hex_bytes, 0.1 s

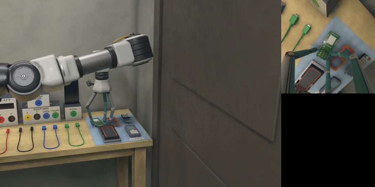R -165 585 1539, 2 100 1, 91 -2 42, 45, tips 0 -51 199, 15 9 200, -15 9 200. Base. Camera 1407, 0 28 96, 100 -1 0

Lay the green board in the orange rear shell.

7FF7F280B800800800BDA800800800800800800800800800800800800
